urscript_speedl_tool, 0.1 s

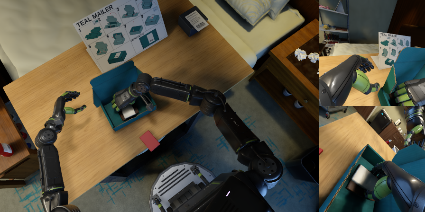R -161 1085 349, -7 99 11, -90 -1 -44, 53, tips 15 13 124, 21 81 125, 4 81 125, -13 80 121, -28 77 109. L -342 955 329, 61 64 47, 51 13 -85, 47, tips 15 -16 125, 21 -78 126, 4 -78 126, -13 -79 122, -27 -81 109. Base. Camera 1125, 0 95 30, 100 -1 0

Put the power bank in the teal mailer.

speedl(in_tool([0.003, -0.005, 0.014, 0.00, 0.00, 0.00]), a=5) # right
rq_move(155) # right
set_thumb([0.010, -0.110, 0.030]) # right
set_index([0.000, 0.060, 0.010]) # right
set_middle([0.000, 0.040, 0.010]) # right
set_ring([0.000, 0.010, 0.000]) # right
set_little([0.000, 0.000, 0.000]) # right
speedl(in_tool([0.003, 0.003, -0.001, 0.00, 0.00, 0.00]), a=5) # left
rq_move(131) # left
set_thumb([0.000, 0.000, 0.000]) # left
set_index([0.000, 0.000, 0.000]) # left
set_middle([0.000, 0.000, 0.000]) # left
set_ring([0.000, 0.000, 0.000]) # left
set_little([0.000, 0.000, 0.000]) # left
set_base([0.000, 0.000, 0.00])
